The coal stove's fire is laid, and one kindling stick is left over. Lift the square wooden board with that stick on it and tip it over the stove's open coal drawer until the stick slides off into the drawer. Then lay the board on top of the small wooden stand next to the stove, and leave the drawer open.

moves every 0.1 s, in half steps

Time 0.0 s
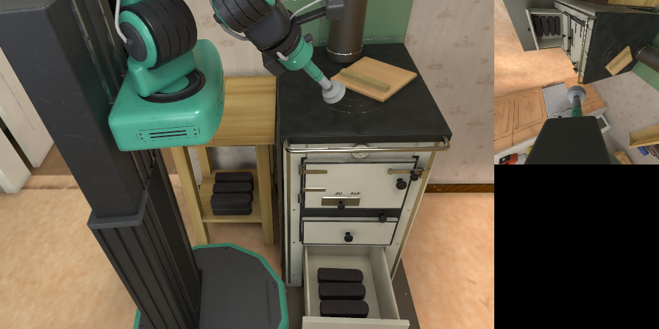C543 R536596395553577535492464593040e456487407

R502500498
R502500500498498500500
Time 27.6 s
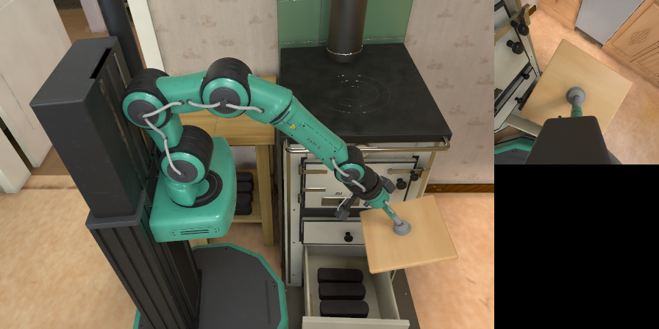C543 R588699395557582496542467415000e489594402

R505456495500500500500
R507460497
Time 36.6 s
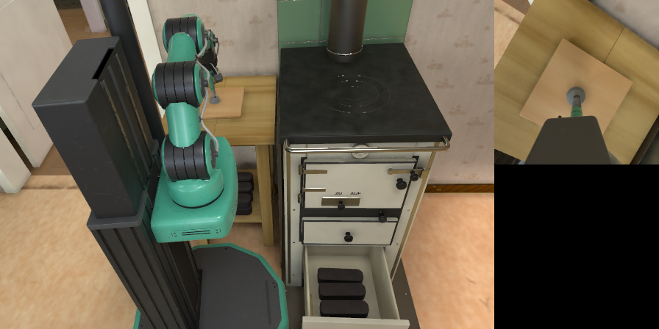C543 R456693547498597523585490551000e459592459

hold
hold
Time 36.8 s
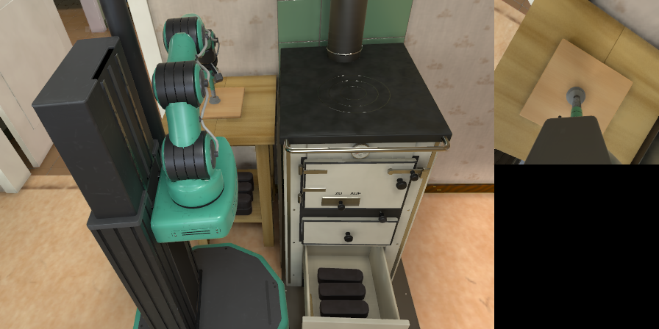C543 R456693547497597523585490551040e459592459

hold
hold
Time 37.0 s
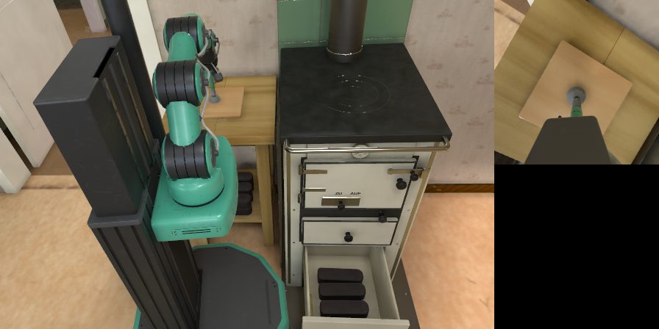C543 R456694548497597523585490551040e459592459

R503494493502500500500
R503488493504500499500
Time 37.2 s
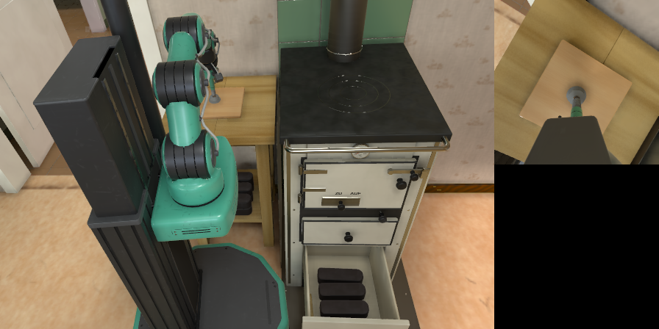C543 R456693547497597524585490551040e459591459

R501468496508500501500
R500446498514500501500
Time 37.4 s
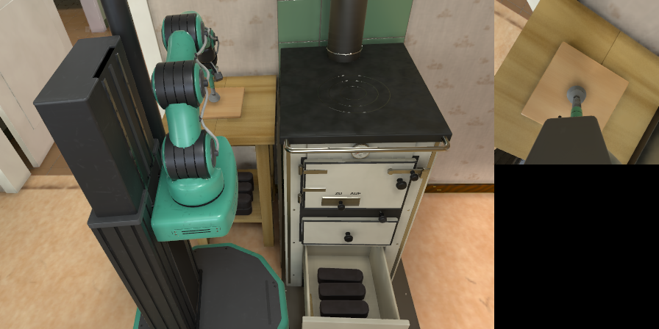C543 R456689547497596528585488551040e459589456

R500422498522500500500
R501406496526500499500
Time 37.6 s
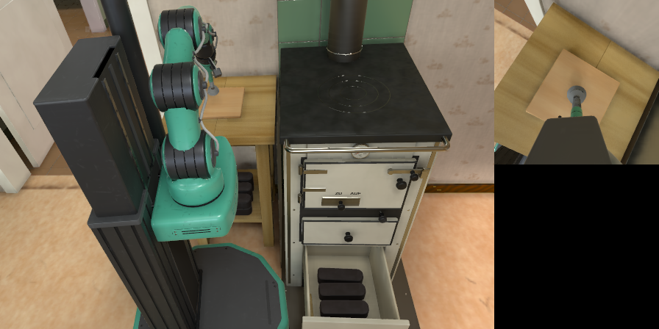C543 R456681547497593536585483550040e459584451

R500400498530502498500
R502408498528502499500
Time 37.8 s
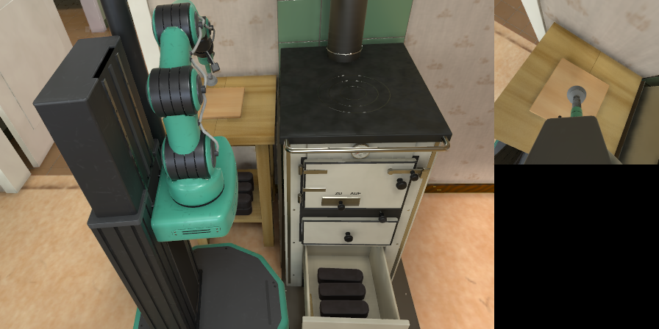C543 R455670547498589546585477547040e459579443

R500430498522500498500
R502458498512500498500
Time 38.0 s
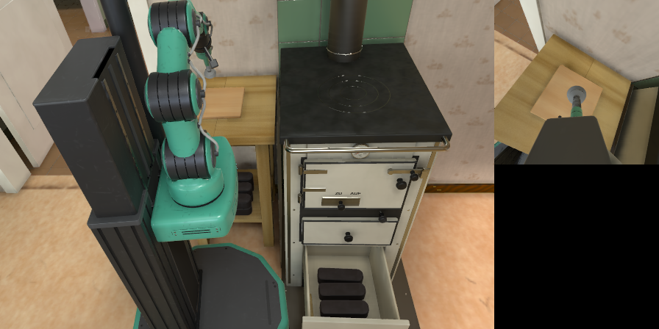C543 R455664547499585552585473545040e459575437

R502482498504500499500
hold
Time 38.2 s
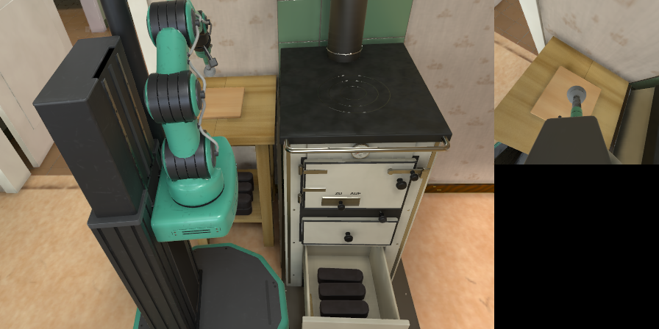C543 R456662547499585553585473545040e459575436

hold
hold
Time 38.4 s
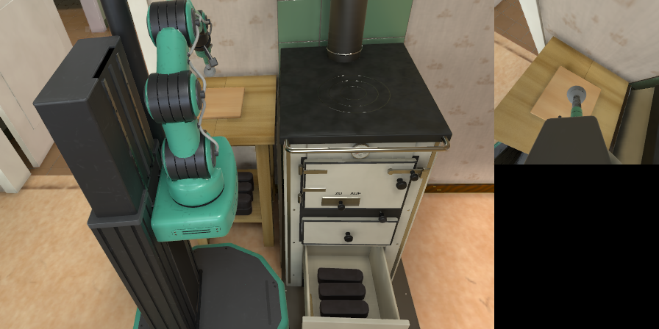C543 R456662547499585553585473545040e459575436

hold
hold
